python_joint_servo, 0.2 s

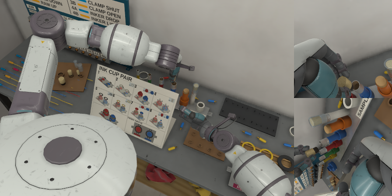R joints 91 58 -87 118 -56 16 -84, 631 4 190, -2 97 26, 45 24 -86, 11, tips 24 36 133, 26 80 136, 9 55 93. L joints 129 38 -108 108 60 -79 95, 771 115 202, 0 0 -100, -94 -34 0, 19, tips 21 -36 153, 34 -75 155, 9 -76 154. Torso joints 465. Base. Camera 40 -209 1059, 51 33 -80, 55 -84 1
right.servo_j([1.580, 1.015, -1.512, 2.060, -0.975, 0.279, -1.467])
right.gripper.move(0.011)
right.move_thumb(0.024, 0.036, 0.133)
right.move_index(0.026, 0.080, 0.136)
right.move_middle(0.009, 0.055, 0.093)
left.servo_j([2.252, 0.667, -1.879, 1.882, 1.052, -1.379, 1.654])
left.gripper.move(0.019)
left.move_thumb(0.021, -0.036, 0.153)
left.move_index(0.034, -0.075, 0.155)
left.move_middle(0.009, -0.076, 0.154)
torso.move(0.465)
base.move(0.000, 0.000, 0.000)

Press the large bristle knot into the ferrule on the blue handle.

right.servo_j([1.578, 1.015, -1.511, 2.059, -0.974, 0.280, -1.469])
right.move_index(0.026, 0.080, 0.135)
left.servo_j([2.242, 0.668, -1.880, 1.884, 1.039, -1.374, 1.661])
left.gripper.move(0.004)
left.move_thumb(0.022, -0.045, 0.150)
left.move_index(0.033, -0.069, 0.153)
left.move_middle(0.009, -0.072, 0.153)
